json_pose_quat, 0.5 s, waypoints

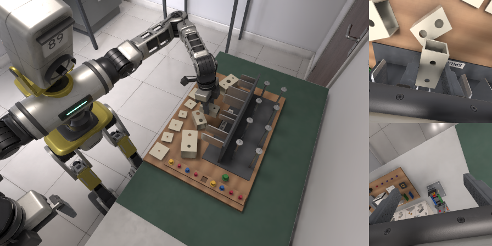R 420 -240 370, 0 0 -100, 0 100 0, 110. L 367 385 139, 17 4 -98, -23 97 0, 35. Base. Camera 671 -102 877, -37 41 -83, 74 67 0
{"right": {"position": [0.420, -0.240, 0.370], "rotation": [0.000, 0.000, 1.000, 0.000], "gripper": 0.110}, "left": {"position": [0.367, 0.385, 0.139], "rotation": [0.089, -0.118, 0.989, 0.009], "gripper": 0.035}, "base": [0.000, 0.000, 0.000]}

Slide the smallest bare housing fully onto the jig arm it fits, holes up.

{"left": {"position": [0.389, 0.389, 0.140], "rotation": [0.089, -0.117, 0.989, 0.009], "gripper": 0.030}}
